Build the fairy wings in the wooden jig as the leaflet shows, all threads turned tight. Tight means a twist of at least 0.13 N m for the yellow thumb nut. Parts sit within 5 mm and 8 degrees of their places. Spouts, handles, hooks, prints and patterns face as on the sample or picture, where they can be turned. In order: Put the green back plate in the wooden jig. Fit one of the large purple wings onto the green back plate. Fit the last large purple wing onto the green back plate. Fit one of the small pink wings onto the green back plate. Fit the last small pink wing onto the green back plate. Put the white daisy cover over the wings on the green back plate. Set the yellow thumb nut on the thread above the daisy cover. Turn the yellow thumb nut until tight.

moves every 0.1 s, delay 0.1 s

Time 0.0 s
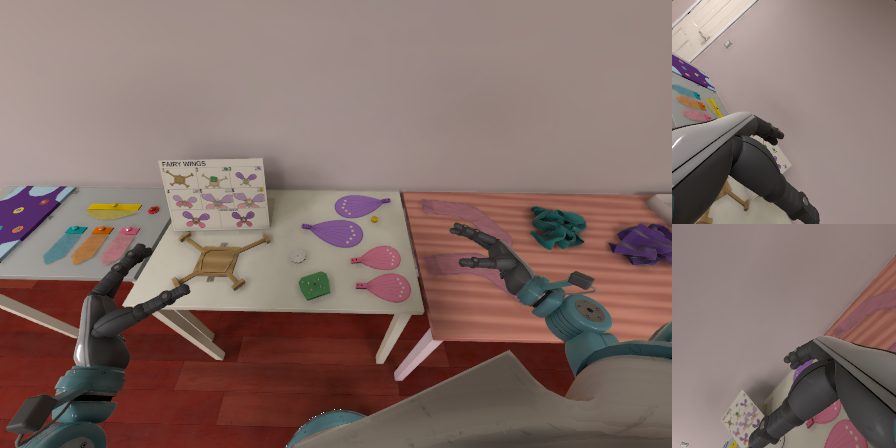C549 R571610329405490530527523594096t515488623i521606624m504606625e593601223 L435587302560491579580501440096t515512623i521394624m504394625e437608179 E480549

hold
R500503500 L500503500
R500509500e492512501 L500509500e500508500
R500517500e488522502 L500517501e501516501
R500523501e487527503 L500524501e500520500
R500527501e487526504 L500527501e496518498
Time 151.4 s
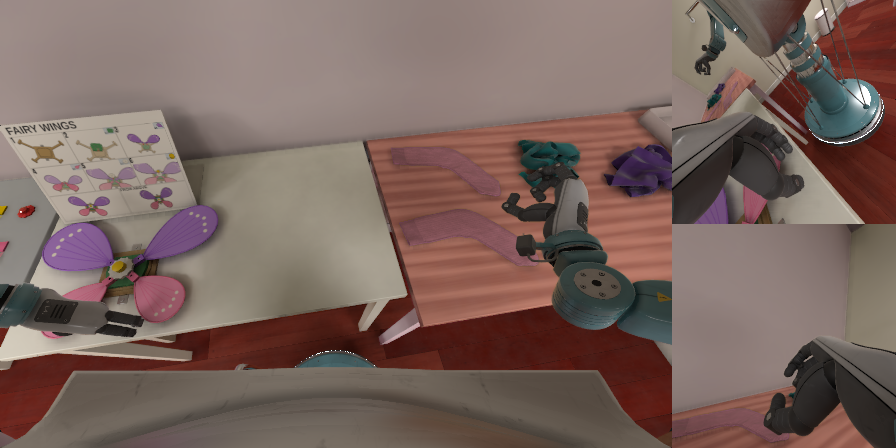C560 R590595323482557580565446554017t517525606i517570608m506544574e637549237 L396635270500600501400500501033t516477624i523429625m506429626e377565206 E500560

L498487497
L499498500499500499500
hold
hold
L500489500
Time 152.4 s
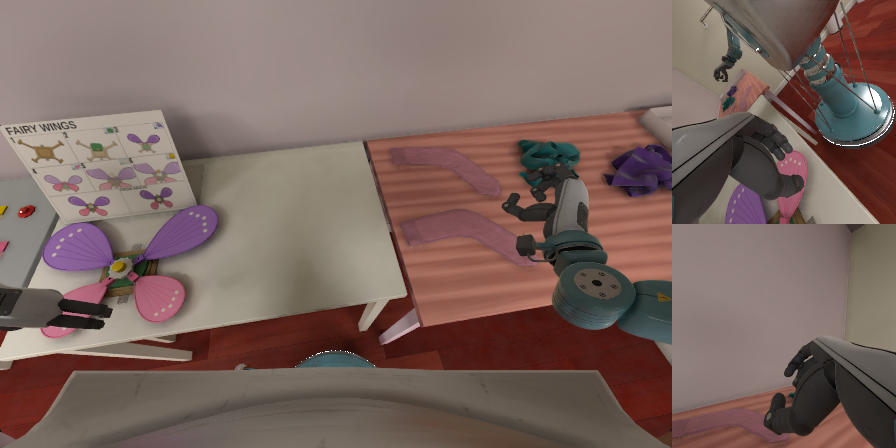C560 R591595323482557580565446554017t517525606i517570608m506544574e637549237 L396613271502600506400502495034t516478624i523429625m506428626e378562202 E500560

L510484525512488495500
L510486525512488495500e507510497
L510486525512488494500e507510498
L509486525511488493500
L509486525511488492500
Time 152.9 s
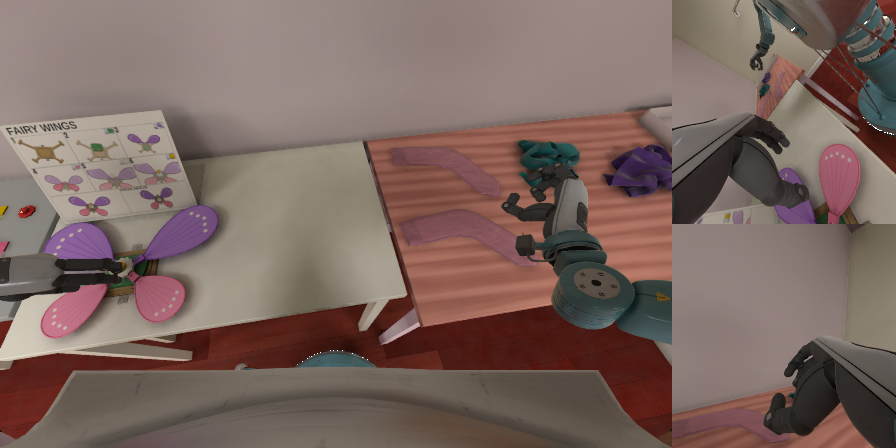C560 R591595323482557580565446554017t517525606i517570608m506544574e637549237 L402604285507596527404514475059t515490624i524416625m506416626e381568200 E500560

L510486524511489492500
L509488522510490493500
L507489520509491494500
L506492515507493495500
L505494511505495496500
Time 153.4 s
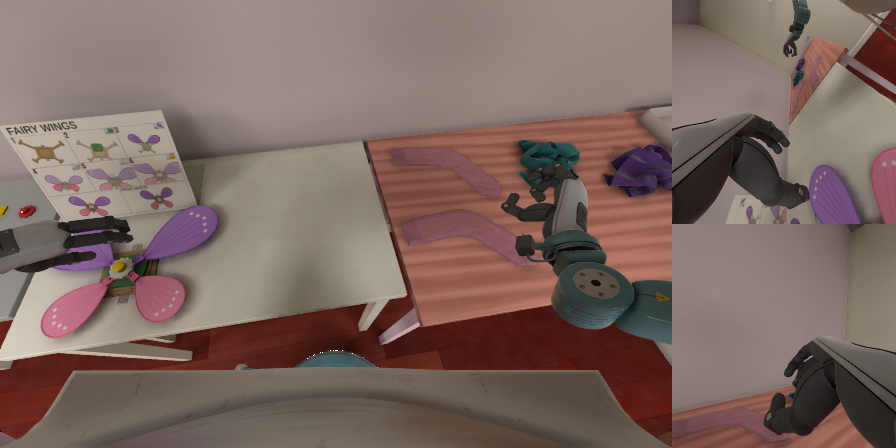C560 R590595323482557580565446554017t517525606i517570608m506544574e637549237 L407597298513588546414532462059t515490624i524416625m506415626e385575201 E500560

L502496506503497497500
hold
hold
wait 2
L500501499
hold
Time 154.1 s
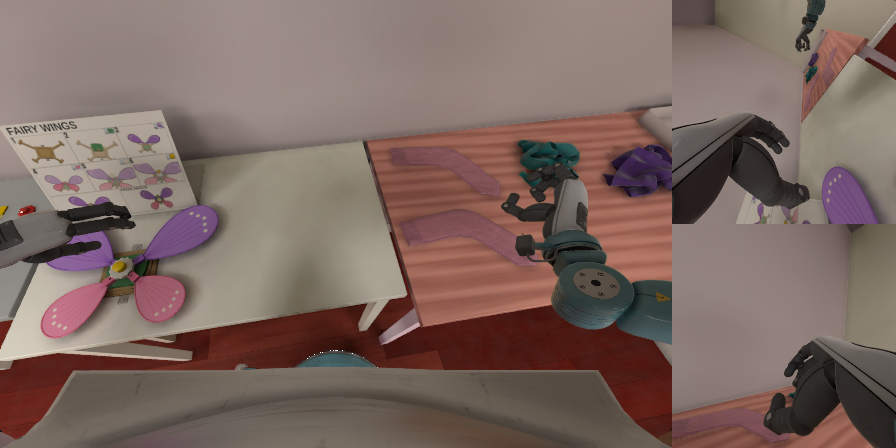C560 R590595323482557580565446554017t517525606i517570608m506544574e637549237 L408595301514585551417538459059t515490624i524416625m506415626e387577201 E500560

hold
hold
hold
hold
hold
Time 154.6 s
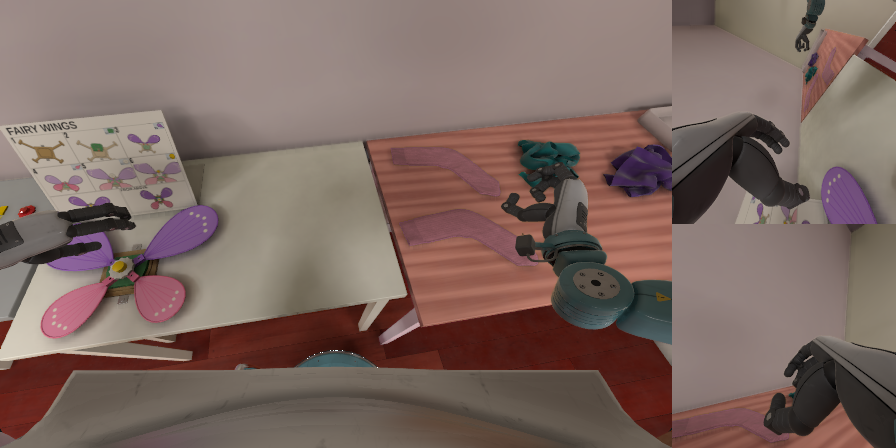C560 R591595323482557580565446554017t517525606i517570608m506544574e637549237 L408595301514585551417538459059t515490624i524416625m506415626e387577201 E500560

hold
hold
hold
hold
hold
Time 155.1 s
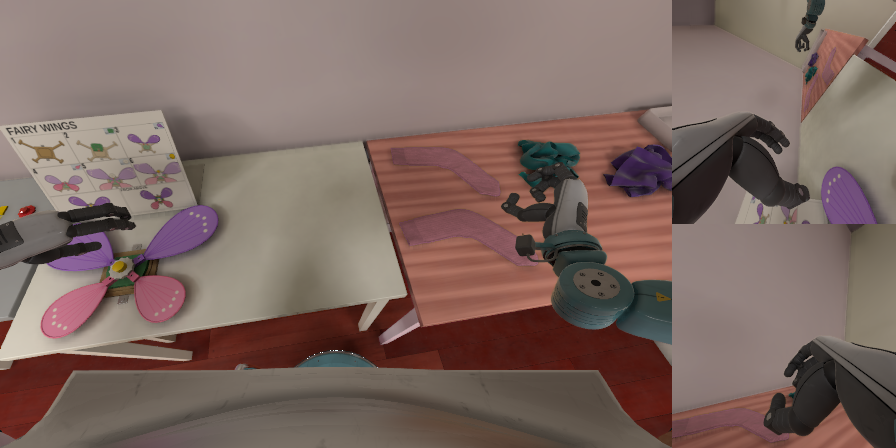C560 R591595323482557580565446554017t517525606i517570608m506544574e637549237 L408595301514585551417538459059t515490624i524416625m506415626e387577201 E500560

done
